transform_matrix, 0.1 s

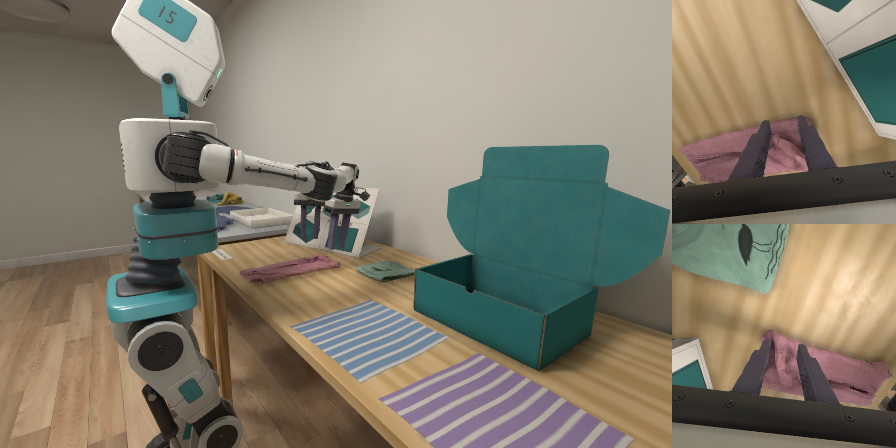R 547 -50 91, -13 10 -99, -98 -19 11, 40. L 531 122 92, -12 -8 -99, 98 -15 -11, 40. Base. Camera -85 -1043 405, 53 83 -20, 84 -54 0
right matrix: 0.174 -0.976 -0.128 0.547 -0.978 -0.187 0.096 -0.050 -0.118 0.108 -0.987 0.091; gripper: 0.040
left matrix: 0.142 0.982 -0.122 0.531 0.985 -0.153 -0.084 0.122 -0.102 -0.108 -0.989 0.092; gripper: 0.040
base: 0.000 0.000 0.000

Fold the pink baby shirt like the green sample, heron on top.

right matrix: 0.151 -0.979 -0.134 0.554 -0.982 -0.165 0.096 -0.042 -0.116 0.117 -0.986 0.085
left matrix: 0.120 0.984 -0.129 0.548 0.986 -0.133 -0.100 0.097 -0.115 -0.115 -0.987 0.086
